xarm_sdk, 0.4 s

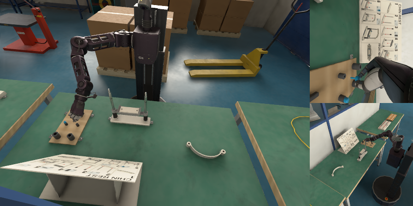R 646 -306 78, 32 -56 -76, 87 50 0, 1, tips 13 30 104, 13 51 106, 6 37 56, -8 34 50, -18 34 45. Base. Camera 1049 179 741, -68 -6 -73, -15 99 6
arm.set_servo_cartesian([646.4, -306.2, 78.0, -179.9, 40.2, 119.8])
arm.set_gripper_position(15)
arm.move_thumb(12.7, 29.9, 104.3)
arm.move_index(13.0, 50.8, 105.6)
arm.move_middle(5.7, 37.0, 55.8)
arm.move_ring(-8.1, 34.5, 49.6)
arm.move_little(-18.1, 34.2, 45.1)
base.move(0.0, 0.0, 0.0)

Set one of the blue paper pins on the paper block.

arm.set_servo_cartesian([639.1, -298.3, 83.3, -179.8, 40.1, 120.6])
arm.set_gripper_position(0)
arm.move_thumb(12.8, 37.3, 102.0)
arm.move_index(14.0, 43.1, 103.4)
arm.move_middle(5.6, 37.0, 55.6)
arm.move_ring(-8.2, 34.1, 49.9)
arm.move_little(-17.9, 33.7, 45.6)
